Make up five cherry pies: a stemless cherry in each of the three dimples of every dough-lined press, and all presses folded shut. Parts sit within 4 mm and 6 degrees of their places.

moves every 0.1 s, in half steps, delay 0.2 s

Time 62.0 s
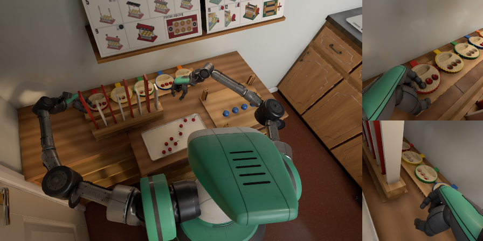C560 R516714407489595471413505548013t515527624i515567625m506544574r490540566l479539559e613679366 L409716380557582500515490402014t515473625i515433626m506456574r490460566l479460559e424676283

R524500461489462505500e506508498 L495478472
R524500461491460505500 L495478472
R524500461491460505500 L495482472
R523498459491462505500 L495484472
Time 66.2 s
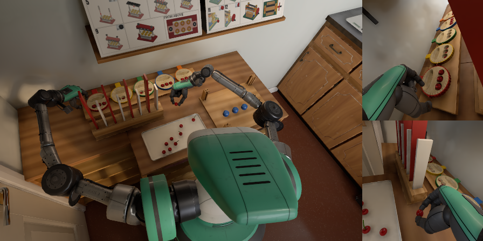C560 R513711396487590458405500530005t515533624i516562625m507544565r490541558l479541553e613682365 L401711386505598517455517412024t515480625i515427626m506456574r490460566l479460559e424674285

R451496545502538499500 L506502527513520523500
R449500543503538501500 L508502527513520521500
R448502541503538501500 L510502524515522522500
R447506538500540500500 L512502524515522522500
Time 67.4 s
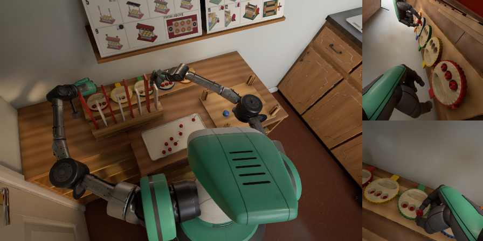C560 R481713420461590481458501591005t515533624i516562625m507544565r490542557l478541552e587674365 L406713402475583550415507447024t515480625i515427626m506456574r490460566l479460559e426678291

R467504502502520499500 L509502516508510512500
R481502500500512500500 L507498508504506507500
hold
L502498499
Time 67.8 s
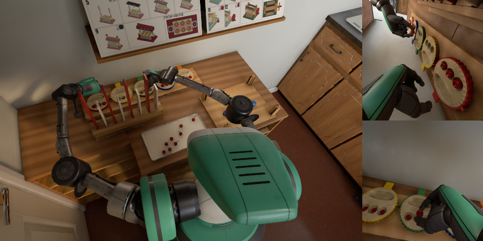C560 R473714421458590489474500597005t515533624i516562625m507544565r490542557l478541552e576672362 L408713406472577558410500456024t515480625i515427626m506456574r490460566l479460559e427679293

hold
hold
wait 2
L499500498
hold
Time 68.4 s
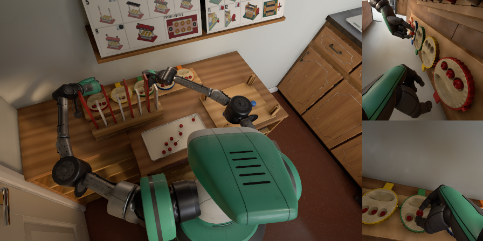C560 R473714421458590489476500597005t515533624i516562625m507544565r490542557l478541552e575672362 L409713406472577558410500457024t515480625i515427626m506456574r490460566l479460559e427679293

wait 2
R501514497 L490512514
R501528496t501505499i500496499e505506503 L481528527e519502542
R501530497t500502500i500499500 L484544530
R500518500t500499500i500501500 L489544524t501495500i500503500
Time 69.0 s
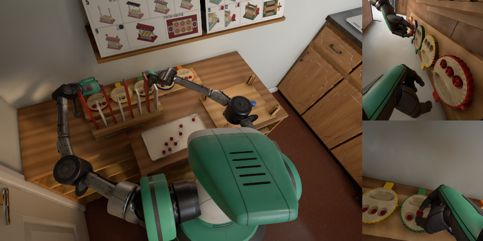C560 R473716421458590489476500597005t515533624i516562625m507544565r490542557l478541552e575673362 L407715408473577558410500457024t515480625i515427626m506456574r490460566l479460559e427680294

R502508499t500499500i500501500 L495536512t501490500i500509500
R501502497t500498500i500502500 L499522503t500497500i500505500
Rt500497500i500502500 L499512498t500494499i500505499m500500499r500500499l500500499
R499498496 Lt501493498i501504498m500500497r500500497l500500497
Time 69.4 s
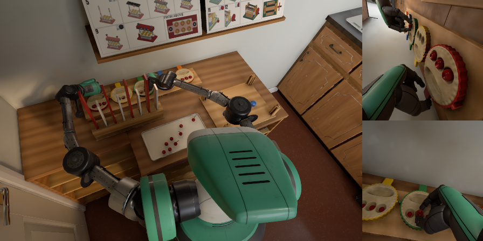C560 R473720421458590489476501597007t515532624i515563625m507544565r490542557l478541552e576674362 L405723412473577558410500457016t515474625i515432626m506456574r490460566l479460559e431682302

R504484486491500497500t500497500m500500502r500500502l500500502 Lt501491498i501506498
R507470475482500495500i500501500m500500504l500499503 Lm500500497r500500497l501500498
R506482477484500497500t500498500r500499506 L502498499m500500497r500500497l501499498
R503508489l501498503 L502496499m500500497l500499498
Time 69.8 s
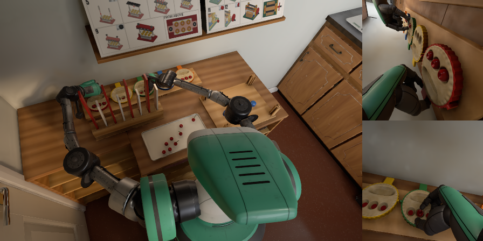C560 R474718419459590485476505597011t515528624i515565625m507544566r490542558l478541553e576674362 L405724412472577558410500457013t515473624i516434625m506456571r490460563l479460556e432683302

R501520497m500500502r500500503l501499503 L502484499m500500497r500500497l500500498
R500514500i499501500m500500502r500500502l501499503 L502468499m500500497l500500498
R502500499m500500502r500500502l500500502 L506450492497500499500
R504488499500498500500m500500502l500500502 L509440482492500496500m500500498r499499498l500499499
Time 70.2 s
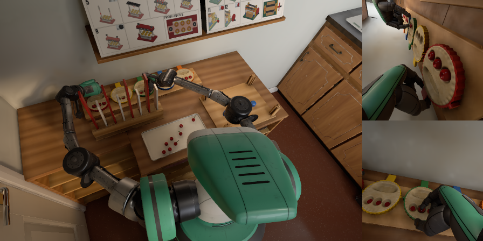C560 R474718417460590481476510597012t515527624i516565625m507544569r490541564l479539557e576673362 L405723412472577558410500457013t515473624i516434625m506456567r491460560l479460554e431682302

R513476502500496500500m500500502r500499501 L517434467490500495500
R523466501500490500500t500501500i500499500m500500503 L525436452488500495500
R543464491500484500500t501505499i501496499 L532448435488500495500i500505499r500498499e472474436
R557468476500476500500t500501500i500498500 L538464425487500493500e474482429
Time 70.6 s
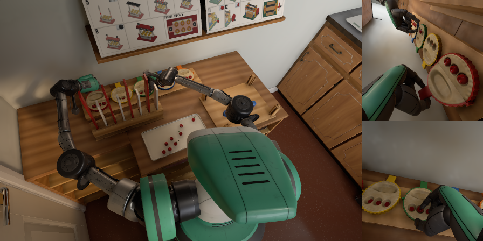C560 R476715417460590480474510596013t515527624i515567625m507544572r490540566l479539559e577673363 L407711407474580554410500457013t514473624i516434625m506456565r490459558l478459552e429678299

R566474465503472501500t500503500i500497500 L534486429480500489500e483488447
R565476454504470501500t501505499i501495499m500500497r500500497l500501498 L530502440472500486500e493490477
R562482449504470501500t500499500i500501500m499500501r500500501l500500501e584494507 L524516451467500483500
R559486448504470499500r500500501l500500501 L522524457466500484500
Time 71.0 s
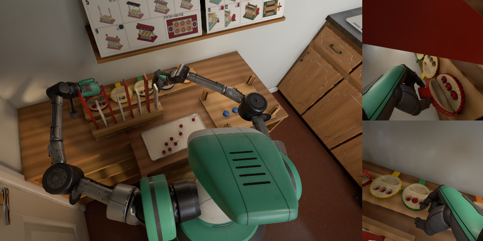C560 R487709411464590475458508591008t515530624i515564625m507544574r490540566l479539559e591671366 L414705393478587544410500456013t515472624i515433625m506456565r490457557l478459552e424674286

R556488445504468499500i499503501m500500502 L518534465466500484500
R551494442504468499500 L514542471467500483500
R544498440504468501500 L511542480475500487500
R537502438502468499500 L507536487483500493500
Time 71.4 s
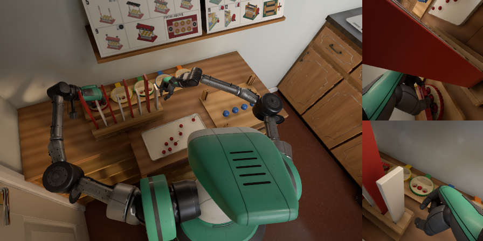C560 R499707400470591472440505580011t515529624i515565625m506544574r490540566l478539560e607671366 L419712384489597523410500456013t515472624i515433625m506456565r490457557l478459552e424673287

R532504434504468499500 L504528492492500496500
R525506432504468499500e534504494 L502522493
R520510429504468501500e527504494 L501516496
R515510428504468501500 L501512497t500496499i501505499
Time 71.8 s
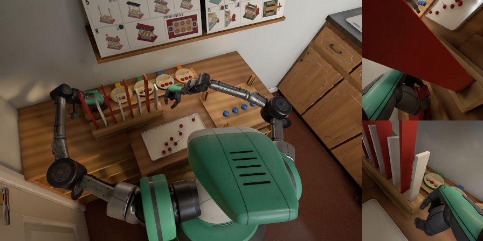C560 R506707387477592469424503565011t515529624i515565626m506544574r490540566l478539560e617673365 L420719381494599512410500456013t515472624i515433625m506456565r490457557l478459552e425675290

R510510426504468499500 Lt500499500i500502500
R506512425504468499500 Lt500501500i500499500
R504512425504468499500 Lt500501500i500499500
R502512426504468499500 L500496500t500502500i500498500
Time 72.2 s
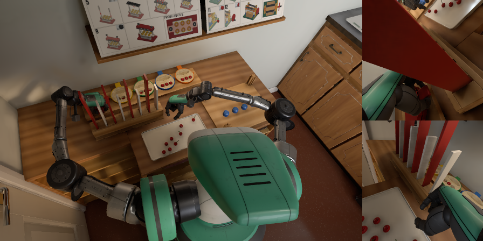C560 R509710372484593468412501547011t515529624i515565626m506544574r490540566l478539560e622675364 L420721381494599513410500456014t515473624i515432625m506456565r490457557l478459552e425676289

R501510429504470501500e494502502 L500486500t500502500i500498500
R498510427504470501500 L500474500t500505500i500496500
R498510432504470499500 L500464500i500497500m500501505r500502503l500501502
R497510436504472499500 L500458500t500504500m500500506r500502504l501503503
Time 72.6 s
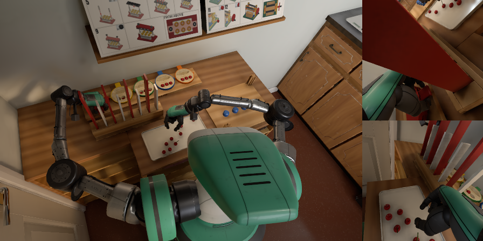C560 R509712357491594469404500526011t515529624i515565626m506544574r490540566l478539560e622676364 L420720381494599513410500456017t515475624i515430625m506456565r490457557l478459552e425676289

R498508448504478499500 L502462499m500500506r500503504l501502503
R498506459502484499500 L502470499m500500505r500502503l501502503
R498502480500492500500 L502482499m500500502r500500502l500500502
R500500492 Lm500500502r500500502l500500502
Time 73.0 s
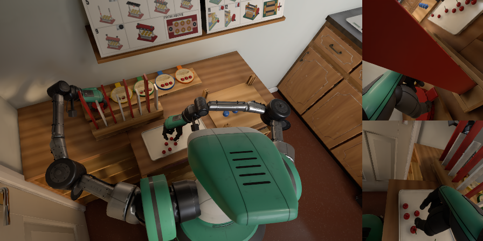C560 R509714346498596471400500509011t515529624i515565626m506544574r490540566l478539560e619677365 L420712381494599513410500456023t514479624i515427625m506456571r490460561l479461556e425674290

Lr500500502
R500500500 Lr500500502l500500501
L500498500l500500501
Lr500499501l500499501
R501512496 Lr500499501
R500534487
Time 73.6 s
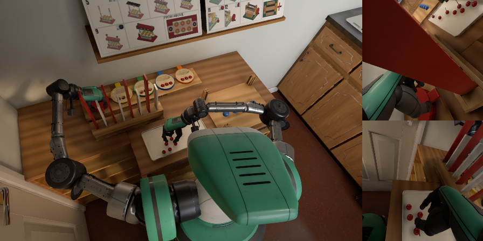C560 R509715344498595470400500506011t515529624i515565626m506544574r490540566l478539560e618678365 L421711381494599513410500456023t514480624i515427625m506457574r490461565l478462558e425673290

R501550483
R499552484e499516498
R500540487
R500524492
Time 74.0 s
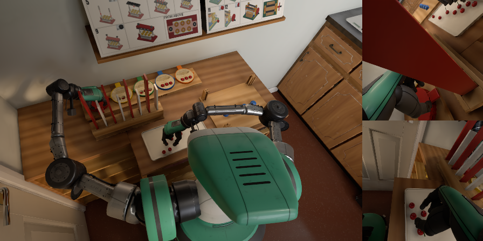C560 R509721342498595470400500506011t515529624i515565626m506544574r490540566l478539560e618681365 L420711381494599513410500456023t514480624i515427625m506457574r490460566l478461559e425673290

R501512496t500505500i500495500
R499506498
Ri501495500
Ri500496499
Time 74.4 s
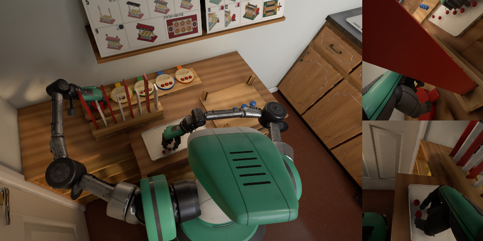C560 R508727340498595470400500507009t515530624i515564626m506544574r490540566l478539560e618682364 L420711381494599513410500456023t514480624i515427625m506457574r490460566l478461559e425673290

Rt500506498i501492497m500500497r500500498l501500498
Rt501506498i501493498r500500497
Rt501508498i501493498m500500497r500500497l501500497
R502494499m500500497r500500497
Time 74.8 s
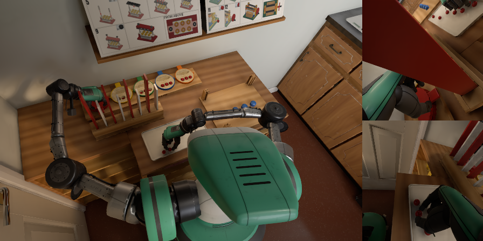C560 R508727340498595470400500507005t515532624i516560625m507544574r490540565l479539559e617683364 L420711381494599513410500456023t514480624i515427625m506457574r490460566l478461559e425673290

R502480499m500500497r500500497l500500497
R501464502m500500497r500500497
R501450510500502500500
R502448527500508500500m500500497r500501498l500501498
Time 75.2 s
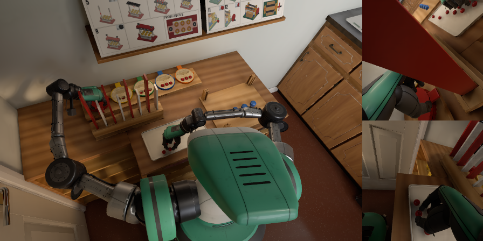C560 R509726340498595470400500507004t515533624i516560625m507544570r490540562l479539556e618682364 L420711381494599513410500456023t514480624i515427625m506457574r490460566l478461559e425673290

R505454549500514500500
R507466569498522501500e518480498
R507472590498528501500m500501498r499501499l500501499e522482497
R506476599498530501500e516486497
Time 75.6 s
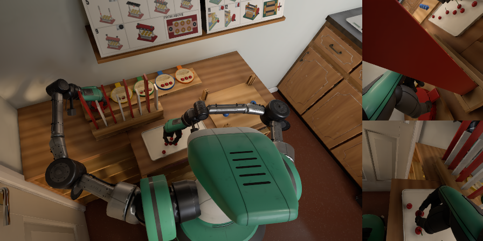C560 R509716345497595470401500512004t515533624i516560625m507544566r490540559l479540553e619678364 L420711381494599513410500456023t514480624i515427625m506457574r490460566l478461559e425673290

R502476602500532500500e508486498
R499480599500534500500r500501499e500486500
R494484596500536500500
R490490595499536498500
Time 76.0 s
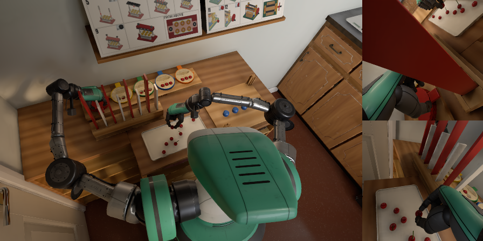C560 R510711364490595470405500532005t515533624i516560625m507545564r490541558l478541552e622675364 L420710381494599513410500456023t514480624i515427625m506457574r490460566l478461559e425673290

R483494593499534498500
R478498591500534500500
R471500589500536500500e458488507
R464504587500536500500e450486507
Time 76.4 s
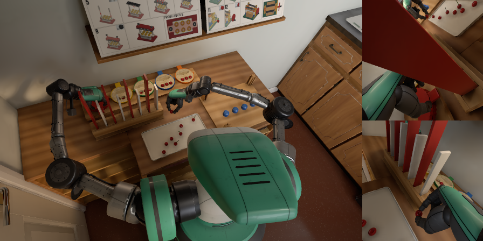C560 R508708384484595473416501554005t515533624i516560625m507545564r490542557l478541552e619673365 L421711381494599513410500456023t514480624i515427625m506457574r490460566l478461559e425673290

R459504584500536500500e439486506
R454510579499536498500
R450510574501536497500
R448514569502538499500
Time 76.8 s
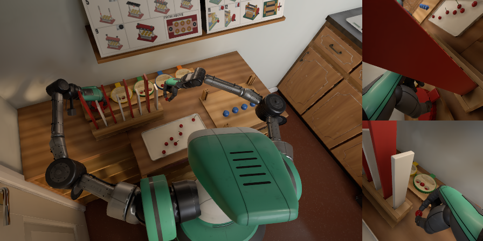C560 R502709402477594476432502573005t515533624i516560625m507545564r490542557l478541552e609671366 L421711381494599513410500456023t514480624i515427625m506457574r490460566l478461559e425673290

R444512563504538499500
R443514551504536499500
R440514537506536498500
R445514524506532498500
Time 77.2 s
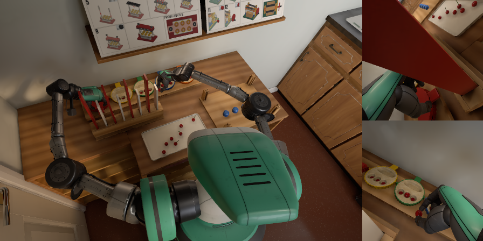C560 R492711418473595482453503588005t515533624i516560625m507545564r490542557l478541552e592671366 L421711381494599513410500456023t514480624i515427625m506457574r490460566l478461559e425673290

R452510509506524498500
R466506500504514501500
R484502497504506501500
hold
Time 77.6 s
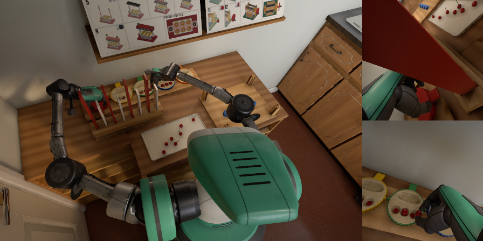C560 R481714424472595490473502596005t515533624i516560625m507545564r490542557l478541552e576670362 L420711381494599513410500456023t514480624i515427625m506457574r490460566l478461559e425673290

hold
hold
R503512501 L484502495499496498500
R503524501t501506499i501495499e501506502 L463502489500490494500
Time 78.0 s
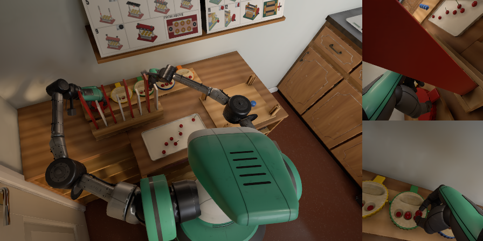C560 R479714424471595493476500597005t515533624i516560625m507545564r490542557l478541552e574670361 L421711381494599513410500456023t514480624i515427625m506457574r490460566l478461559e425673290

R503528501t500502500i500498500e501506502 L441492472501482491500
R500518500t500499500i500501500 L429478453501478489500
R499508498t500498500 L429462434498476488500
R501502497i500502499 L438452423498474488500
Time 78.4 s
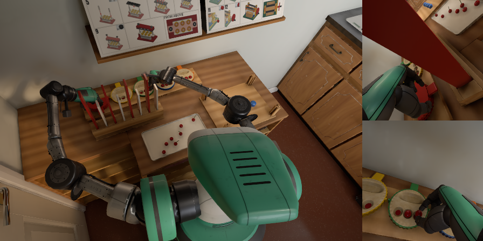C560 R479718424471596493475500597005t515533624i516561626m507545564r490542557l478541552e574671361 L414711378497599512413504450023t514480624i515427625m506457574r490460566l478461559e425673289

Rt500498500 L455442416497474490500
R501498497497500499500t500496500i499504500 L473436412497474490500
R503482482489500497500t500497500m500500502r500500502l500500502 L494432414496474489500
R505470469482500495500i499503500m500499505 L510430417496472489500
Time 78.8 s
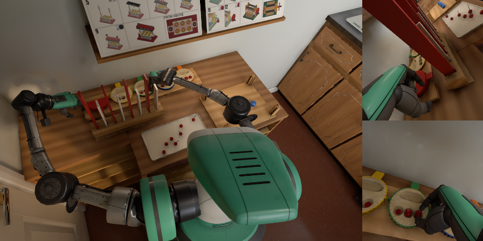C560 R479719424471596493475500597008t515530625i516562625m507545564r490542557l478541552e574672361 L401702364503599512424510436023t514480624i515427625m506457574r490460566l478461559e422672277

R507482475484500497500t500499500i500502500m500500504r500498506l501497503 L528426422495472489500
R503506489m499499506r500499505l501498503 L545426429495474489500
R501520497m499499505l501499503 L560426444495474489500
R500514500r500500502l500500502 L570428457495472489500
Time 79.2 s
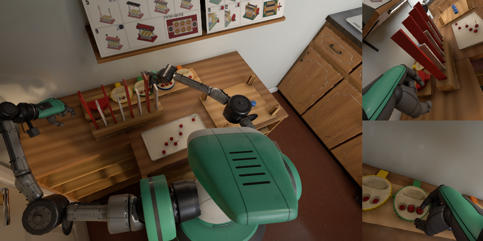C560 R480716419473595484476509597013t515527624i515567625m507544568r490541560l478540555e574670361 L403687346508599510439513422023t514480624i515427625m506457574r490460566l478461559e422670259

R501498502m500500502r500500502l500500502 L579430471495472489500e507506462
R503488501 L585432484495474489500
R514476504498498501500r500500501l500500502 L590434499493474490500
R530468503499494503500 L592436511493474490500
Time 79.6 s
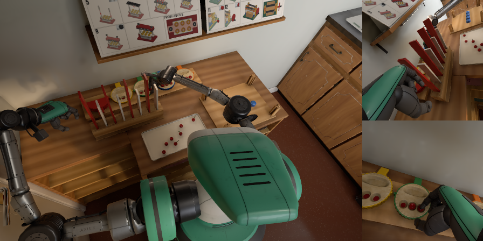C560 R480718419473595483475510596013t515527625i515567625m506543573r490540565l479539558e574671361 L417673337513599509456514411023t514480624i515427625m506457574r490460566l478461559e424670246

R557468487497490505500e581484525 L593440523493474492500
R575470466496486508500e613486528 L594444533495474491500
R588470452497484509500e630490520 L595448544495474491500
R591470442497484509500e629496510 L593450549493476492500
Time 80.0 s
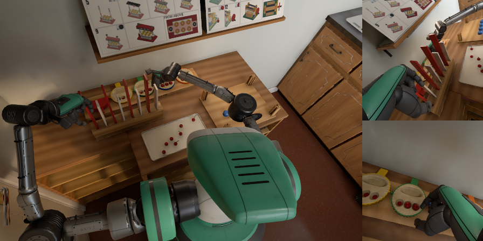C560 R485713418472594482472510595013t515527625i515567625m506543574r490540566l478539560e582669364 L435660338517598507474511404023t514480624i515427625m506457574r490460566l478461559e423669249

R590468440497482509500e623500499 L590454554493476492500
R590470440495480510500e617504491 L589458556496478493500e503464589
R589468443495480510500 L587456559496478493500e511458589
R590468440495478510500 L587456559496478493500e520452590
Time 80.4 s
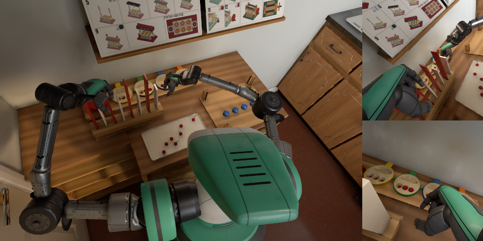C560 R503706407469592477461509592013t515527625i515567625m506543574r490540566l478539560e608668366 L454650348521598506492508401023t514480624i515427625m506457574r490460566l478461559e422664265

R590466440497478511500 L588458561496478493500
R588470441497478511500 L588460561496478493500
R588470441497478509500 L585462559496478493500
R588470439495478510500 L578464555496478495500
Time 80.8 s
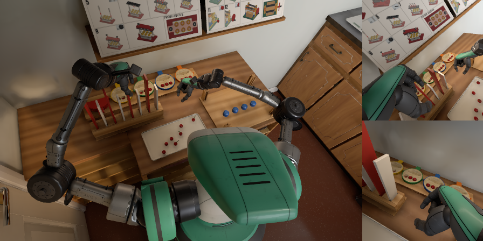C560 R521700395465589471448507585013t515527625i515567625m506543574r490540566l478539560e631669361 L472641360525597506508505400023t514480624i515427625m506457574r490460566l478461559e426655283

R588468439495478510500 L562472544497482497500
R586468440497480509500 L543478531499488496500
R583468443497482509500 L521488514499492498500
R578470446497482509500
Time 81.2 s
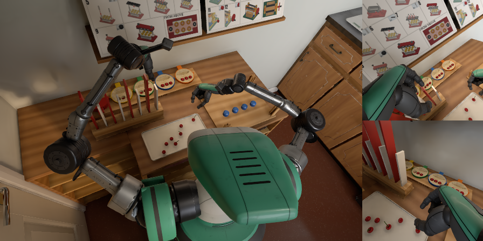C560 R539694383463586465436504576013t515527625i515567625m506543574r490540566l478539560e649671349 L488634371528596507522501402023t514480624i515427625m506457574r490460566l478461559e436645299

R562476458496484508500
R543484470497486505500
R522492485
R509496495
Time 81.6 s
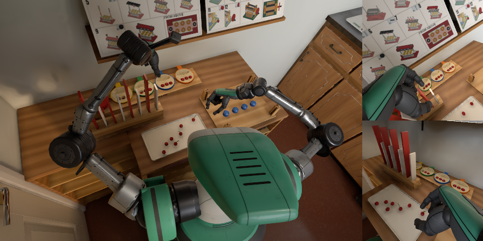C560 R554688372462583460427500568013t515527625i515567625m506543574r490540566l478539560e662672336 L491632373528596507526500403023t514480624i515427625m506457574r490460566l478461559e438643302

hold
hold
hold
B500500506
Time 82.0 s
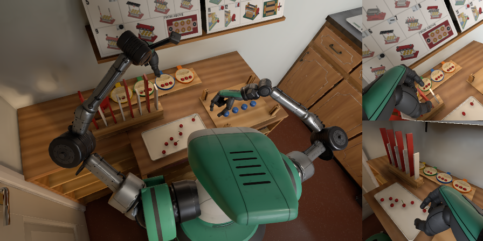C560 R557687370463583458425500566013t515527625i515567625m506543574r490540566l478539560e664672333 L491632373528596508525500403023t514480624i515427625m506457574r490460566l478461559e438643302

B500501516
B499501528
B499502539
B499502550
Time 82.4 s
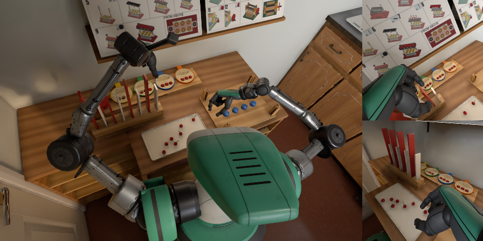C560 R554687370464583457423500564013t515527625i515567625m506543574r490540566l478539560e662672335 L488632371528596508528500404023t514480624i515427625m506457574r490460566l478461559e437643299

B499502560
B498502567
B498503574
B499503579
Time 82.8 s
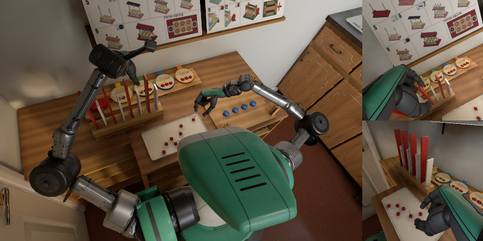C560 R537687368471583452414500551013t515527625i515567625m506543574r490540566l478539560e650672348 L471632360526596512542500409023t514480624i515427625m506457574r490460566l478461559e432643283

B499503583
B498503584
B498503583
B498503581
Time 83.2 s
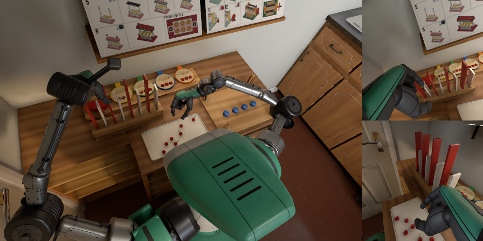C560 R512687360483583446405500531013t515527625i515567625m506543574r490540566l478539560e628672367 L450632338523596518561500421023t514480624i515427625m506457574r490460566l478461559e429643255

B498503578
B498503572
B499503565
B499502556
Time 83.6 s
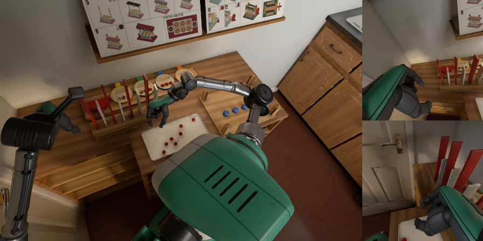C560 R490687347495583444400500508013t515527625i515567625m506543574r490540566l478539560e600672380 L434632311518596523578500437023t514480624i515427625m506457574r490460566l478461559e433643225

B499502547
B499501536
B500501524
B500500512
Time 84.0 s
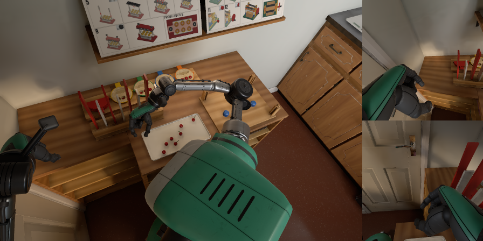C560 R476687336504583444400500493013t515527625i515567625m506543574r490540566l478539560e579672385 L427632291515596525586500450023t514480624i515427625m506457574r490460566l478461559e440643205

hold
hold
hold
hold
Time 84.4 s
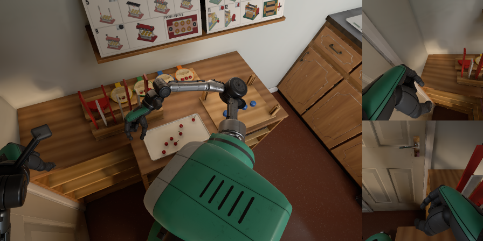C560 R474687333506583444401500490013t515527625i515567625m506543574r490540566l478539560e573672386 L426632287514596526588500452023t514480624i515427625m506457574r490460566l478461559e442643200

hold
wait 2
R516510512
R534524527
R553542542
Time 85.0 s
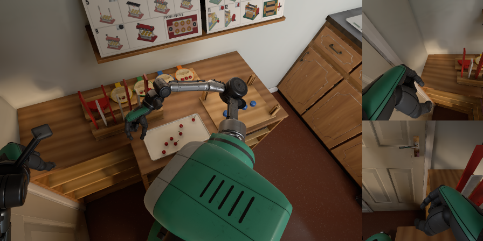C560 R474687333506583444401500490013t515527625i515567625m506543574r490540566l478539560e573672386 L426632287514596526588500452023t514480624i515427625m506457574r490460566l478461559e442643200

R564556549
R569568554
R569574554
R570572556
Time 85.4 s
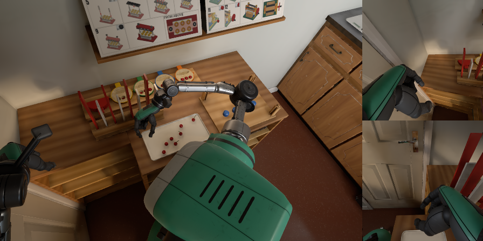C560 R483695341505583444400500490013t515527625i515567625m506543574r490540566l478539560e587672382 L426632287514596526588500452023t514480624i515427625m506457574r490460566l478461559e442643200

R569566554
R559550547500500500500
R544534534
R524518518
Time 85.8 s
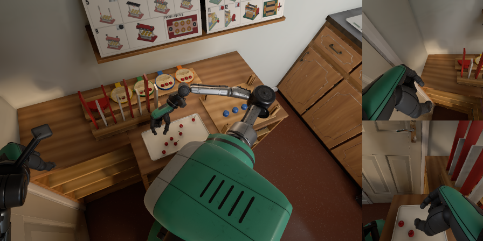C560 R498709352505583444400500490013t515527625i515567625m506543574r490540566l478539560e602668374 L426632287514596526588500452023t514480624i515427625m506457574r490460566l478461559e442643200

R508506506
hold
hold
R498526480e501508502
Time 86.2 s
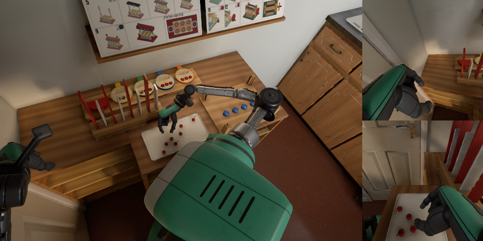C560 R504714356505583444400500490013t515527625i515567625m506543574r490540566l478539560e607667371 L426632287514596526588500452023t514480624i515427625m506457574r490460566l478461559e442643200

R499552463
R501558456
R503548463
R501532477
